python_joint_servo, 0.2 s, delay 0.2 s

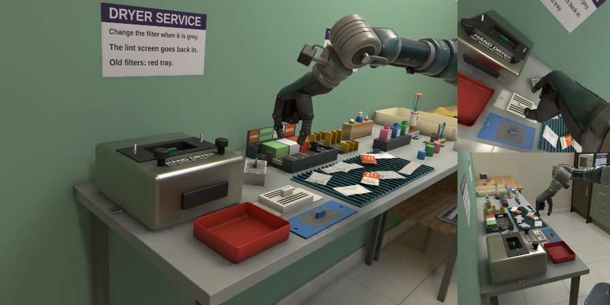R joints 104 93 -99 130 -124 86 -104, 418 -390 177, 0 -1 -100, 77 -63 1, 25, tips 15 18 125, 15 73 126, 6 43 74, -10 40 66, -21 39 59. Torso joints 708. Base. Camera 404 398 372, 17 -94 -30, -98 -20 8
arm.servo_j([1.822, 1.630, -1.726, 2.276, -2.159, 1.501, -1.814])
arm.gripper.move(0.025)
arm.move_thumb(0.015, 0.018, 0.125)
arm.move_index(0.015, 0.073, 0.126)
arm.move_middle(0.006, 0.043, 0.074)
arm.move_ring(-0.010, 0.040, 0.066)
arm.move_little(-0.021, 0.039, 0.059)
torso.move(0.708)
base.move(0.000, 0.000, 0.000)

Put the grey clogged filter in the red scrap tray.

arm.servo_j([1.752, 1.344, -1.710, 1.948, -2.148, 1.402, -1.836])
arm.gripper.move(0.006)
arm.move_thumb(0.015, 0.030, 0.125)
arm.move_index(0.015, 0.061, 0.125)
arm.move_middle(0.006, 0.044, 0.075)
arm.move_ring(-0.010, 0.040, 0.065)
base.move(0.000, 0.000, -0.001)
